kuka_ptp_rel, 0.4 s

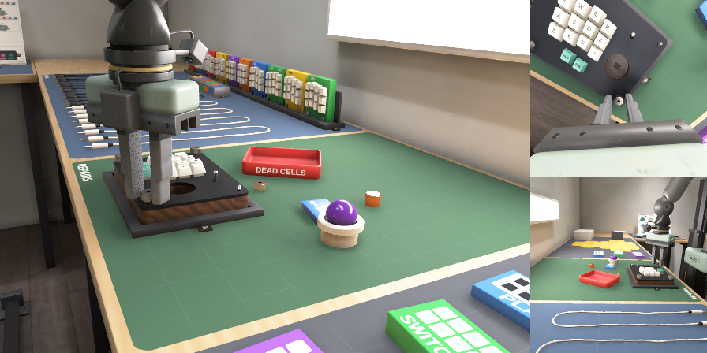R joints 45 23 -27 132 22 29 140, 170 -343 46, 0 0 -100, -76 -65 0, 24. Torso joints 481. Base. Camera -315 -247 235, 84 -42 -34, -43 -90 3

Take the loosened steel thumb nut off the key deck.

PTP_REL {A1 5.33, A2 -1.06, A3 6.07, A4 0.02, A5 -5.12, A6 -0.71, A7 -13.77}
GRIP(3.1)
SET_torso({t1 -0.9})
